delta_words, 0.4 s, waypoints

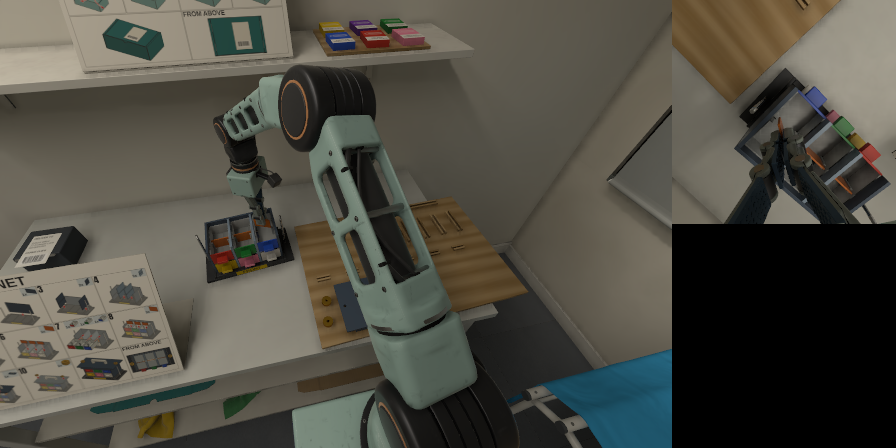R -214 594 574, 1 100 1, -20 1 -98, 2. Base. Head -12 47. Camera 739, 0 73 68, 100 0 0

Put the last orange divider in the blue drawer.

R right 2 down 4 ccw 11 close 2 B500500500
